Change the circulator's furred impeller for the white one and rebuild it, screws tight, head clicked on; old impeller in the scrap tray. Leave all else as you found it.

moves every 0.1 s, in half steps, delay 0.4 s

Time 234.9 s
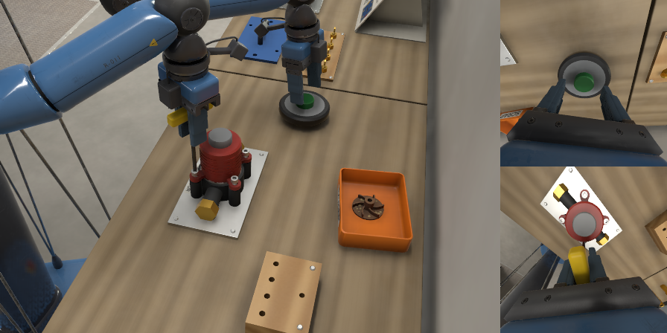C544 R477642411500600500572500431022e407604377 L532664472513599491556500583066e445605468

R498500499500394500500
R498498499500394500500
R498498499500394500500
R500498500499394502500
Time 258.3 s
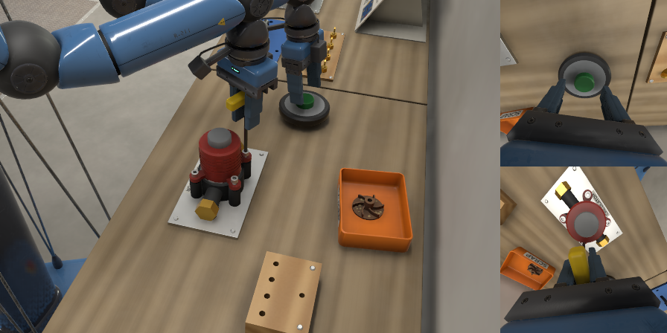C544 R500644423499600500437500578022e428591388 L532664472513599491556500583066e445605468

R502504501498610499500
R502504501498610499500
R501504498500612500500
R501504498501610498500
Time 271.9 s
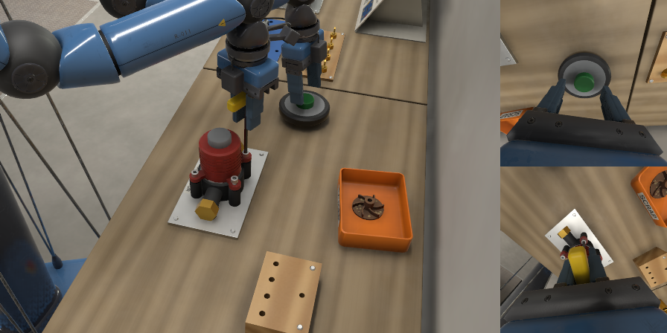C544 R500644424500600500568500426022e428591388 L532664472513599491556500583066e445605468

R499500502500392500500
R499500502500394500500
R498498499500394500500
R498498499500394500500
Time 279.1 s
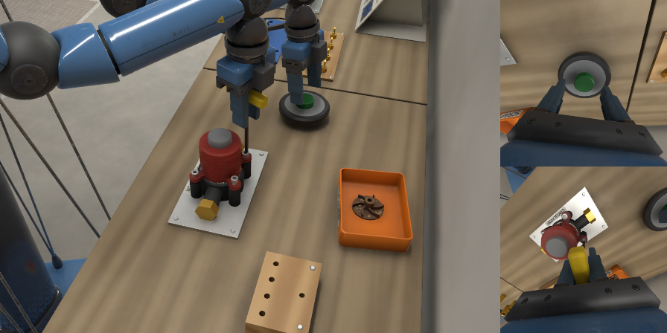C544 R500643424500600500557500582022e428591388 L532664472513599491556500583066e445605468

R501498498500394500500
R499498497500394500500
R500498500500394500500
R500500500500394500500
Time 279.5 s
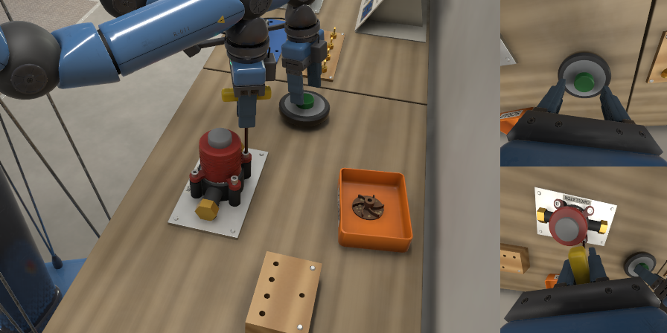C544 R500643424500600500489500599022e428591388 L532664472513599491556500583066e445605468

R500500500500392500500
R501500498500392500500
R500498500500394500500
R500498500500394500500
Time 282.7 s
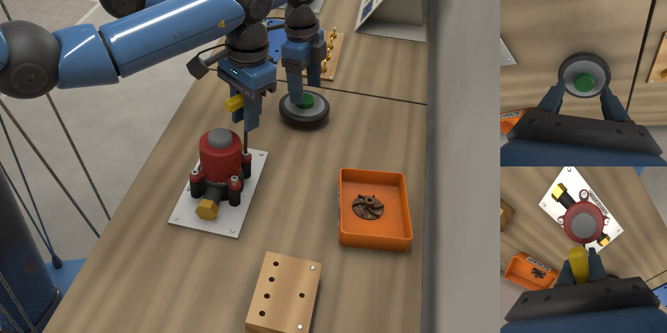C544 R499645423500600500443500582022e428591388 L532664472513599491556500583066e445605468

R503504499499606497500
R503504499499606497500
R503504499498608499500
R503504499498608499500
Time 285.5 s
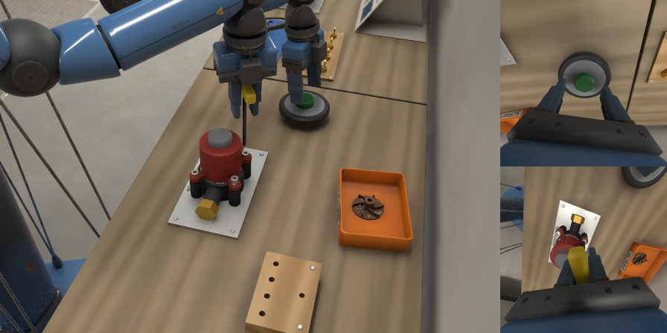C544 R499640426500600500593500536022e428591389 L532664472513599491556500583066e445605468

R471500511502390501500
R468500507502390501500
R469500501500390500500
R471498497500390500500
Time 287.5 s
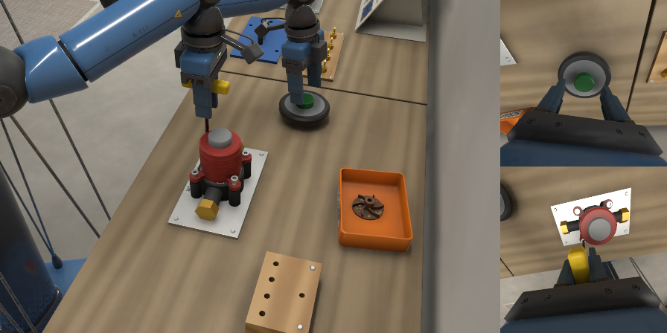C544 R482642428500600500482500402022e416598387 L532664472513599491556500583066e445605468

hold
R500504500
hold
hold
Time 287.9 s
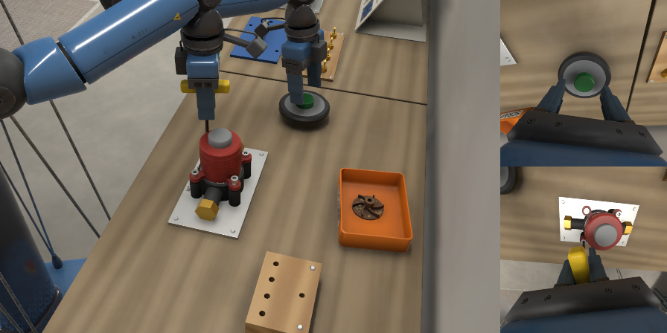C544 R482643428500600500501500400022e416598387 L532664472513599491556500583066e445605468

R501504498500544500500
R499504497500588500500
R499504497500604500500
R498504499500606500500
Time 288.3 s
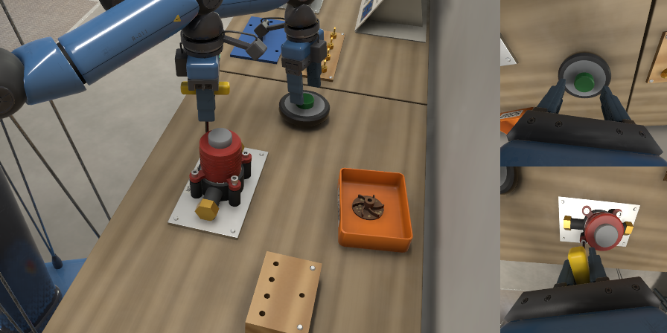C544 R482644428500600500501500400022e416598387 L532664472513599491556500583066e445605468

R500504500500606500500
R500504500500606500500
R500504500500606500500
R500504500500606500500
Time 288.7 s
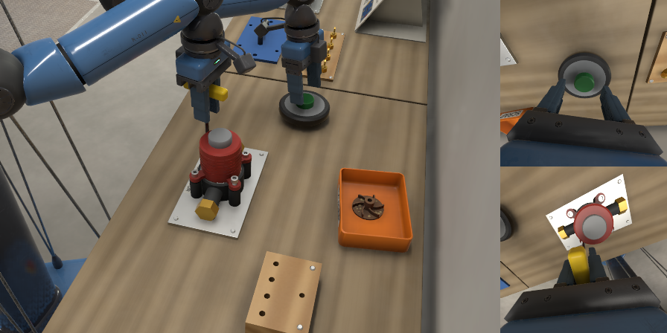C544 R482644428500600500443500418022e415598386 L532664472513599491556500583066e445605468

R500504500500604500500
R500504500500606500500
R500504500498606499500
R500504500498604499500
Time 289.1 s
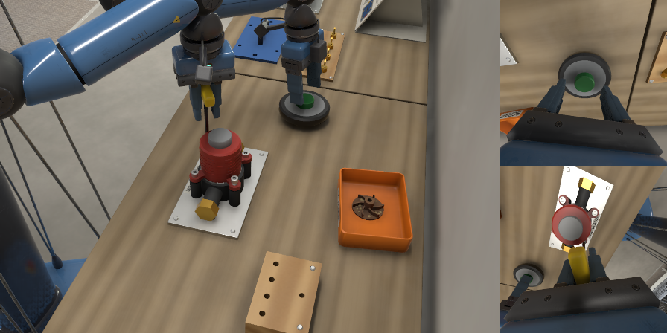C544 R482644428500600500401500483022e415599386 L532664472513599491556500583066e445605468

R500504500501606498500
R500504500501606498500
R502504501500606500500
R502504501498606499500
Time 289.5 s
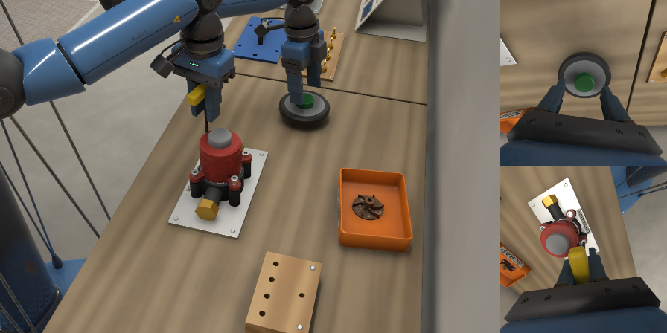C544 R482644428499600500413500550022e415598386 L532664472513599491556500583066e445605468

R502504501498606499500
R503504499499606497500
R501504498499604497500
R501504498499606497500
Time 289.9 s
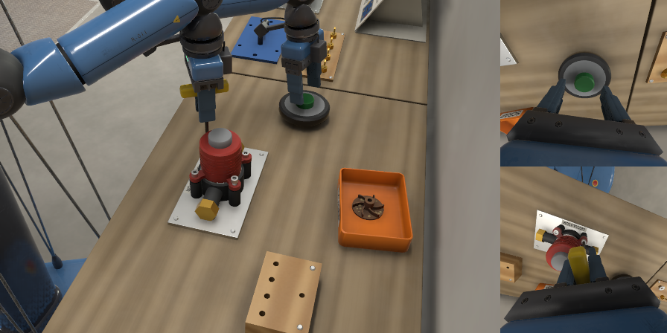C544 R482644428499600500485500599022e415598386 L532664472513599491556500583066e445605468

R503504499498606499500
R503504499498606499500
R503504499498606499500
R501504498498604499500
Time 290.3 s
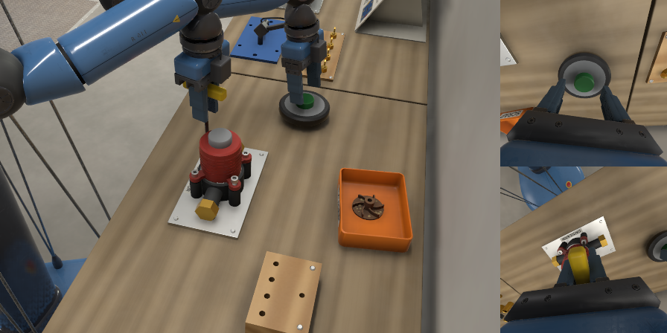C544 R482644429500600500559500580022e415599387 L532664472513599491556500583066e445605468

R502502497498604499500
R502502497498606499500
R502502497498606499500
R501498498498596499500
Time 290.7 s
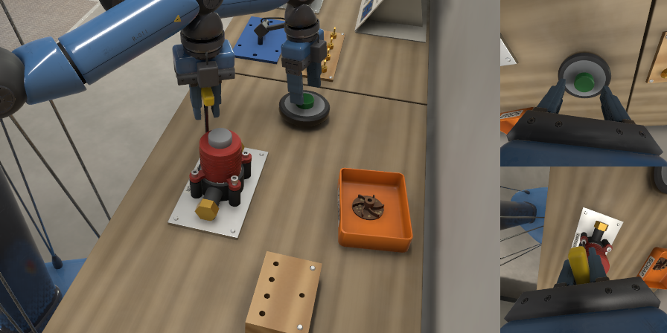C544 R482644429499600500599501514022e416598387 L532664472513599491556500583066e445605468

R501492498498558499500
R501486498498508499500
R498488499498452499500
R498494499500412500500
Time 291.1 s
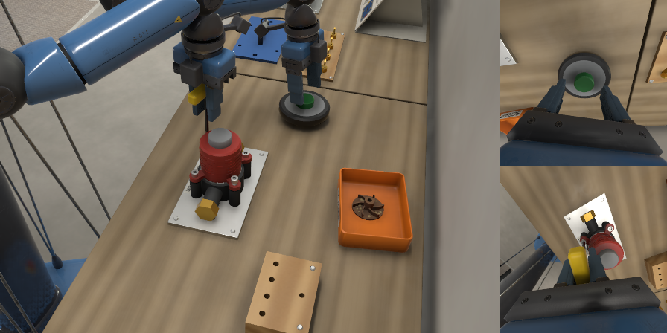C544 R482644429500600500585501447022e416598387 L532664472513599491556500583066e445605468

R497498501500396500500
R499500502500394500500
R500500500500394500500
R498498499500394500500
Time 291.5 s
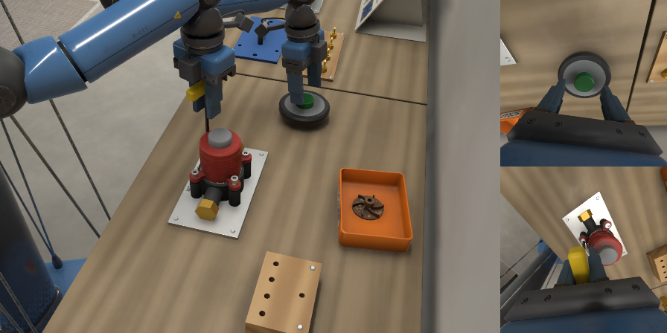C544 R482642429500600500585500447022e416598387 L532664472513599491556500583066e445605468

R498498499500394500500
R498500499499394502500
R498500499499394502500
R498500499502392501500
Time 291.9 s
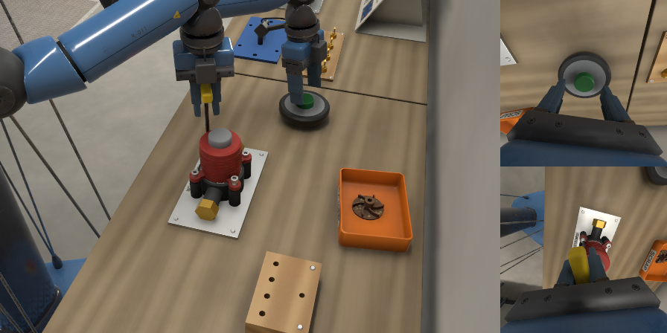C544 R482642429500600500597500525022e416598387 L532664472513599491556500583066e445605468

R500500500502392501500
R500498500500394500500
R498498499500394500500
R498500499500392500500
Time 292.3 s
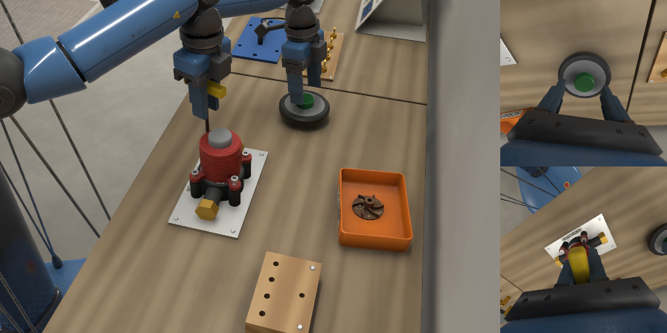C544 R482642428500600500549500587022e415598387 L532664472513599491556500583066e445605468

R501500498500394500500
R501498498500394500500
R501498498500394500500
R500500500500392500500
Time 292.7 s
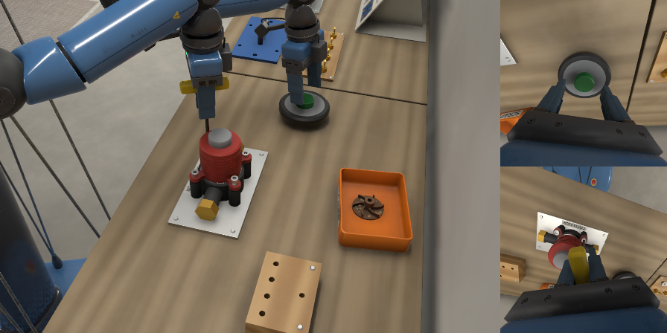C544 R482642428500600500470500595022e415598387 L532664472513599491556500583066e445605468

R500500500500392500500
R500498500500394500500
R500498500500394500500
R502498501500394500500
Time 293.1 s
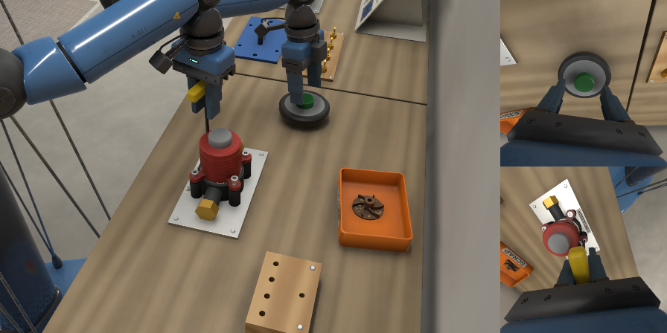C544 R482642428500600500410500544022e415598386 L532664472513599491556500583066e445605468

R502500501500394500500
R500500500500392500500
R500498500502392501500
R499498502502400501500
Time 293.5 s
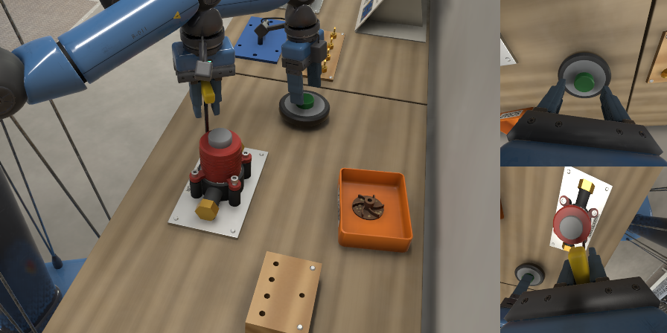C544 R482642428500600499406500465022e416598387 L532664472513599491556500583066e445605468

R500500500500440500500
R500504500500480500500
R500508500
R500512500
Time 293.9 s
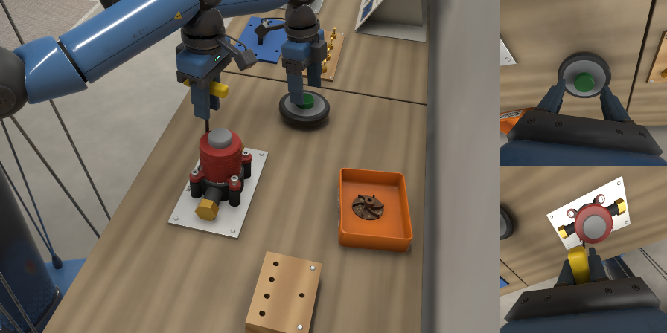C544 R482642428500600500461500408022e416598387 L532664472513599491556500583066e445605468

R498510499
hold
hold
R498504499500544500500
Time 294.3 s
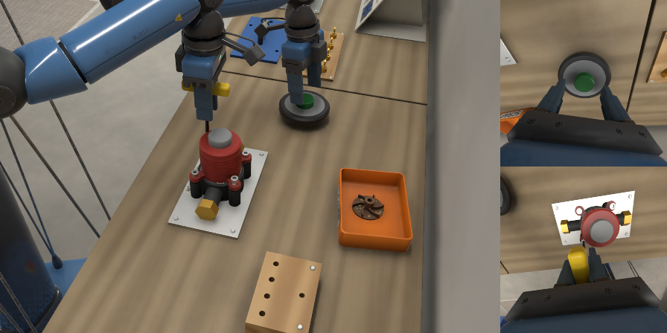C544 R482643428499600500478500402022e416598387 L532664472513599491556500583066e445605468

R498504499500590500500
R498504499500608500500
R498504499500608500500
R498504499500608500500
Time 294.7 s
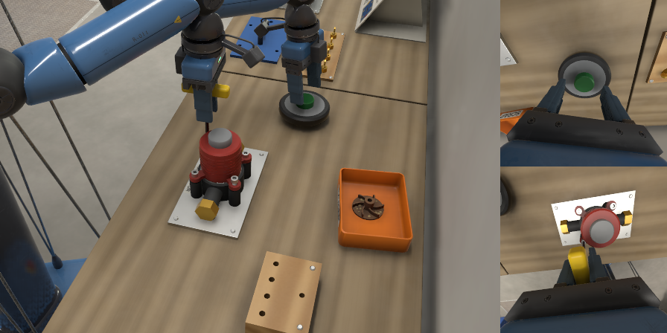C544 R482644428500600500474500403022e416598387 L532664472513599491556500583066e445605468

R500504500500610500500
R500504500500610500500
R500504500500608500500
R500504500500608500500
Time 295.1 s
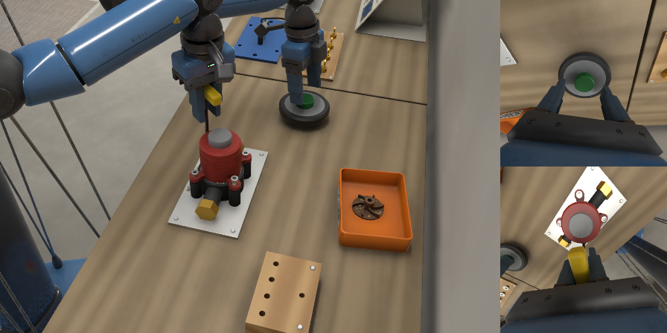C544 R482644428500600500418500442022e415599386 L532664472513599491556500583066e445605468

R500504500500610500500
R500504500498610499500
R500504500498608499500
R500504500499608497500
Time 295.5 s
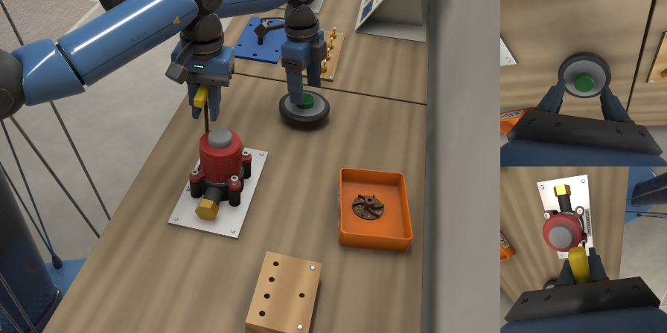C544 R482644428500600500405500530022e415599386 L532664472513599491556500583066e445605468

R500504500499608497500
R502504501500610500500
R503504499500610500500
R503504499499608497500
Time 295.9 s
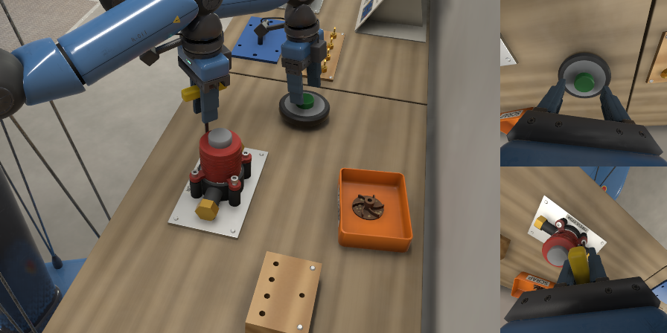C544 R482644428499600500457500590022e415599386 L532664472513599491556500583066e445605468

R501504498499608497500
R503504499498610499500
R503504499498610499500
R501504498498610499500
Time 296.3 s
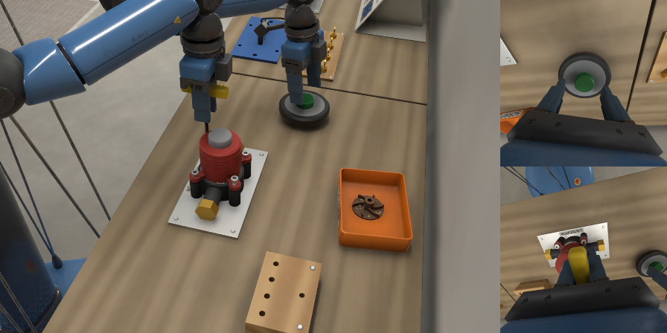C544 R482644429499600500536500593022e415598387 L532664472513599491556500583066e445605468

R501504498498610499500
R501502498498608499500
R501502498498608499500
R501500498498608499500
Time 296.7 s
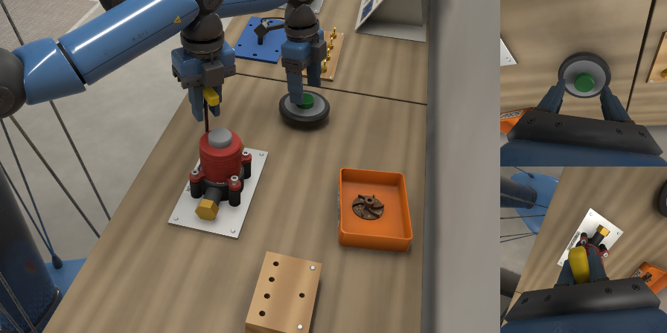C544 R482644429499600500589500546022e416598387 L532664472513599491556500583066e445605468

R501498498498600499500
R501492498498560499500
R501486498500508500500
R501488498500452500500
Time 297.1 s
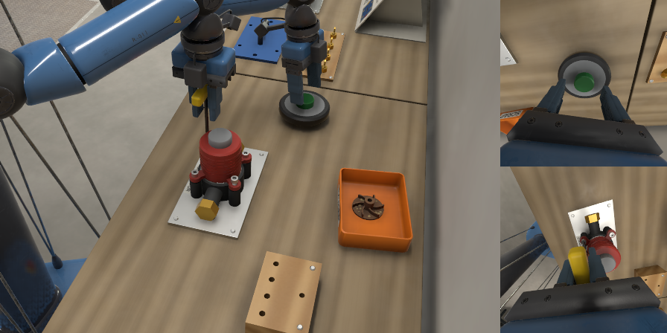C544 R482644429500600500590500457022e415598387 L532664472513599491556500583066e445605468

R498494499500412500500
R497498501500396500500
R497500501500394500500
R499500502500394500500
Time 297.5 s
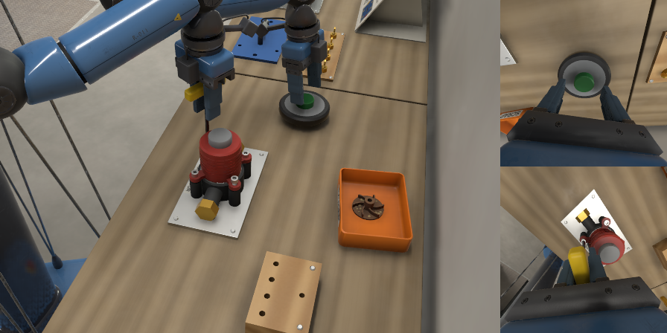C544 R482643429500600500571500430022e416598387 L532664472513599491556500583066e445605468

R500500500500394500500
R498498499500394500500
R498498499500394500500
R498500499500394500500
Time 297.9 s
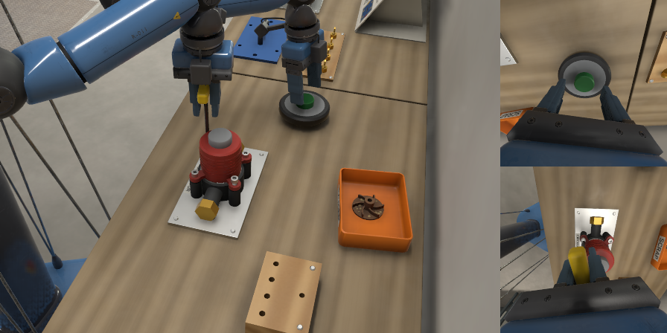C544 R482642429500600500600500505022e416598387 L532664472513599491556500583066e445605468

R498500499500392500500
R498500499500392500500
R498500499499394502500
R500498500499394502500
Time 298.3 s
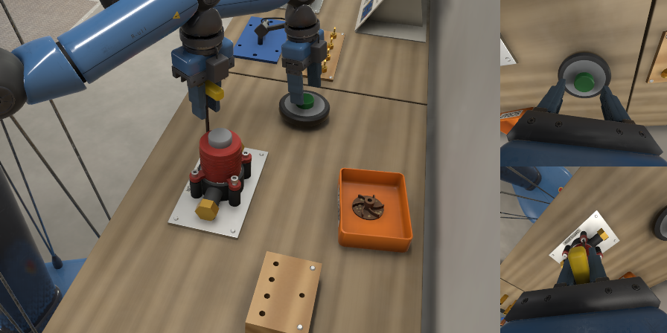C544 R482642429500600500573500569022e415598387 L532664472513599491556500583066e445605468

R501498498500394500500
R501498498500392500500
R500500500500392500500
R500500500500394500500
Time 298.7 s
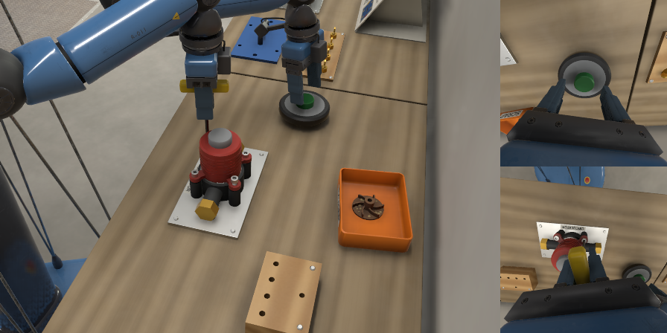C544 R482642428500600500490500599022e415599387 L532664472513599491556500583066e445605468

R500500500500394500500
R501498498500394500500
R501498498500394500500
R500498500502394501500
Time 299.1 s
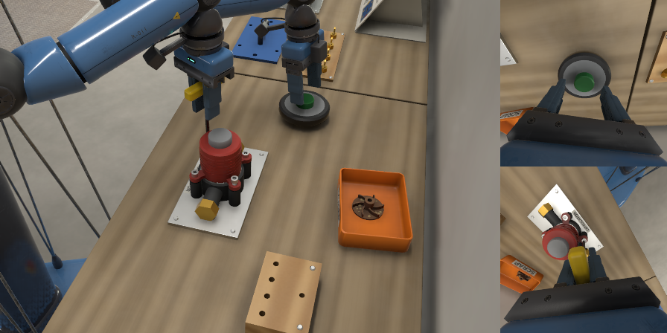C544 R482642428500600500420500561022e415598387 L532664472513599491556500583066e445605468

R500500500500392500500
R500500500500392500500
R499498502500394500500
R502498501500394500500
